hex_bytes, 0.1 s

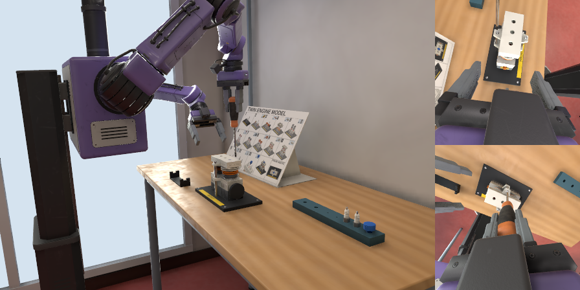R 50 112 1192, 0 100 0, 88 0 -48, 29. L -34 230 1288, 30 71 -64, -91 0 -42, 94. Base. Camera 416, -1 19 98, 100 4 0

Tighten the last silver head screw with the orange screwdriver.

7DB7C97D88047FB547FC1800800800800800800015800800800
